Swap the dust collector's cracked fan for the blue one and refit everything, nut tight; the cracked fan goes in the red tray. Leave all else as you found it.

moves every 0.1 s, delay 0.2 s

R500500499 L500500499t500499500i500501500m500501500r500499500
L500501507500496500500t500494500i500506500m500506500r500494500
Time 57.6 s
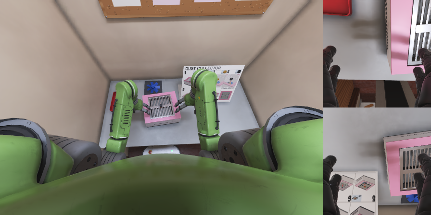C566 R537649318500600500400500495126t518426647i518574647m482574647r482426647e546614247 L458665318500600500600500505126t518574647i518426647m482426647r482574647e447623245

L500502519500490500500t500488500i500512500m500512500r500488500
L498501529500479500500t500489500i500512500m500512500r500488500
L495500534500467500500t500491500i500511500m500511500r500489500
L492498533501459500500t500494500i500511500m500511500r500489500
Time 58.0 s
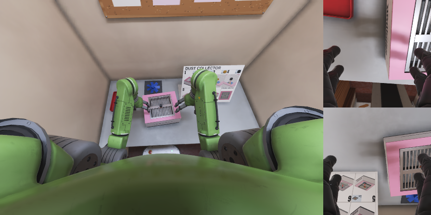C566 R537649318500600500400500495126t518426647i518574647m482574647r482426647e547614247 L458666325500600499598500520110t518563647i518437647m482437647r482563647e448624252

L492497529501457500500t500495500i500511500m500511500r500489500e502501528
L492497526501456500500t500495500i500511500m500511500r500489500e501498525
L493497524501455500500t500493500i500511500m500511500r500489500e500497524
L493498524501455501500t500492500i500511500m500511500r500489500
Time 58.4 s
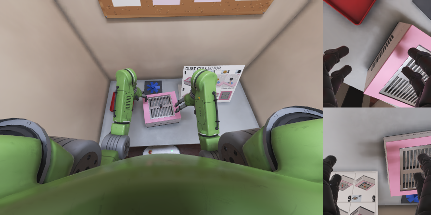C566 R537649318500600500400500495126t518426647i518574647m482574647r482426647e547614246 L455665337500600499569500572090t518556647i518450647m482450647r482550647e449624264

R500499499 L493498524501455501500t500491500i500512500m500512500r500488500
L493498526501456500500t500491500i500512500m500512500r500488500
L492498527501455500500t500491500i500512500m500512500r500488500e499497526
L492498527500458500500t500492500i500512500m500512500r500488500
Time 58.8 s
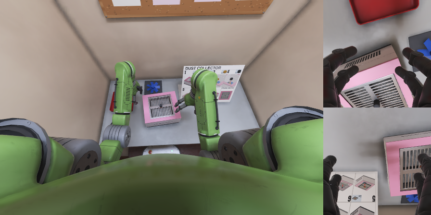C566 R537648318500600500400500495126t518426647i518574647m482574647r482426647e546613247 L452665348500600500512500599066t518545647i518463647m482463647r482537647e449625275

L493497525501463500500t500490500i500506500m500506500r500494500
L494498518501474500500t500488500i500505500m500505500r500494500
L497498508501488500500t500488500i500503500
Lt500495499i500510498m500510498r500490498
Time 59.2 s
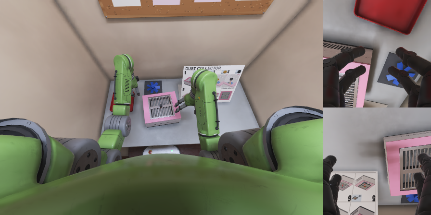C566 R537649318500600500400500495126t518426647i518574647m482574647r482426647e547614246 L449664358500600499461501592044t518533647i518473647m482473647r482527647e448623285

L500499498501500500500t500484495i500526491m500526491r500475491
Lt500496499i500504499m500505499r500496499
Lt500500501i500492502m500492502r500508502
B496498495
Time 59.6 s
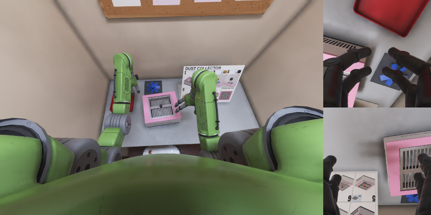C566 R537649318500600500400500495126t518426647i518574647m482574647r482426647e547614246 L449664359500600500458500591013t518519644i518490642m482490642r482510642e448624285

Lm500491502 B485491482
B471484465
B459477451
B452474442
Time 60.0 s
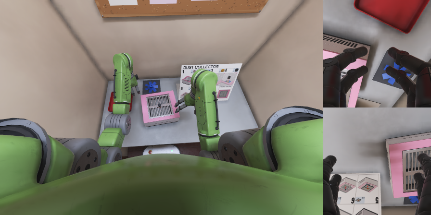C566 R538649316501600499400501495126t518426647i518574647m482574647r482426647e549613243 L450666357501600499459501591033t518524647i518476647m482476647r482524647e451624281

B450473440
B455476445
B464481457
B478488473
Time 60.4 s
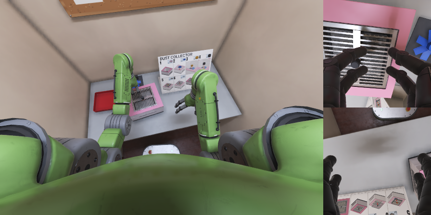C566 R536648318499600500400499495126t518426647i518574647m482574647r482426647e544614248 L448663359499600501459499591033t518525647i518476647m482476647r482524647e445624286

L493504505
hold
hold
hold
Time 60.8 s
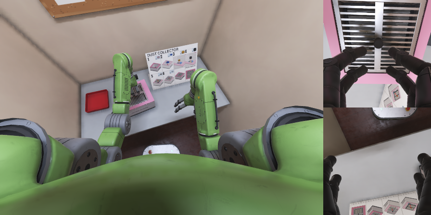C566 R536648319500600500400500495126t518426647i518574647m482574647r482426647e546614248 L448664360500600500459500591033t518525647i518476647m482476647r482524647e447624287

hold
hold
hold
hold
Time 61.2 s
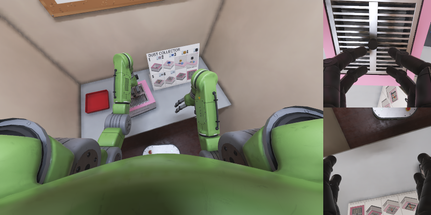C566 R537649317500600500400500495126t518426647i518574647m482574647r482426647e546614246 L449664359500600500459500591033t518525647i518476647m482476647r482524647e448624284

hold
hold
L498500498
L497499494
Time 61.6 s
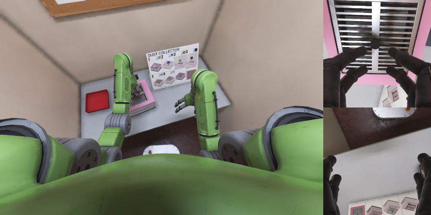C566 R537649318500600500400500495126t518426647i518574647m482574647r482426647e547614246 L449665359500600500459500591033t518525647i518476647m482476647r482524647e448624285

hold
hold
hold
hold
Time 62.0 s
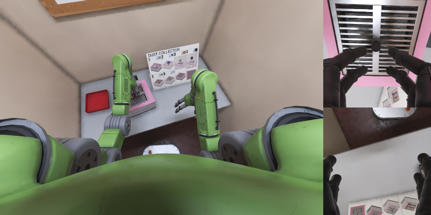C566 R537649318500600500400500495126t518426647i518574647m482574647r482426647e546614247 L448664358500600500459500591033t518525647i518476647m482476647r482524647e447624284

L502509500
L504517499
L504521498
L502520498
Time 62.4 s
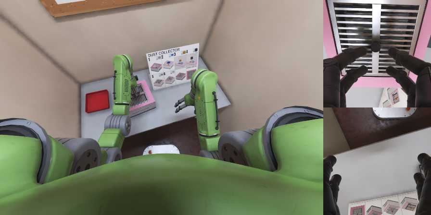C566 R537649318500600500400500495126t518426647i518574647m482574647r482426647e547614246 L449668358500600500459500591033t518525647i518476647m482476647r482524647e448626283

L501517499
L500512499
L500506499
hold
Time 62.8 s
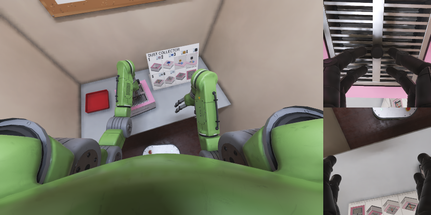C566 R537649318500600500400500495126t518426647i518574647m482574647r482426647e546614246 L449675358500600500459500591033t518525647i518475646m482476647r482524646e448629283

hold
hold
L499502498
L499500498
hold
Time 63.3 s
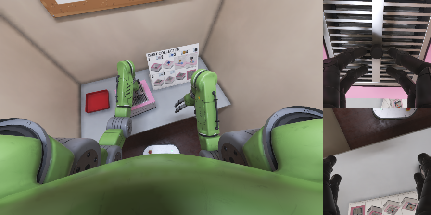C566 R537649318500600500400500495126t518426647i518574647m482574647r482426647e546614247 L449675359500600500459500591033t518525647i518475646m482476646r482524646e448629283

Lr500501500
hold
hold
Lt500495500i500505500m500505500r500496500
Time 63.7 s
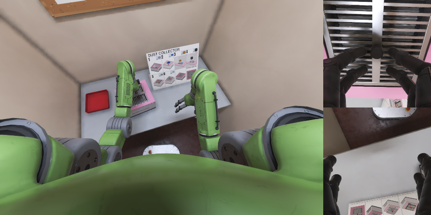C566 R537649318500600500400500495126t518426647i518574647m482574647r482426647e546614246 L449675358500600500459500591033t518525647i518476646m482476646r482525646e448629283

hold
Lt500495500r500495500
Lt500495500i500505500m500505500r500495500
Lt500495500i500505500m500505500r500495500
Lt500495500r500495500
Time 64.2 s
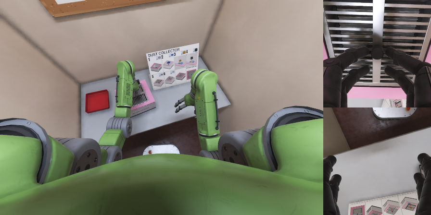C566 R537649318500600500400500495126t518426647i518574647m482574647r482426647e546614247 L449675358500600500459500591023t518519647i518480646m482480646r482521646e448629283

Lt500495500i500502500m500505500r500495500
L500500499t500500499i500499500m500505500r500495500
Lt500500499m500505500r500495500
Lm500505500r500495500
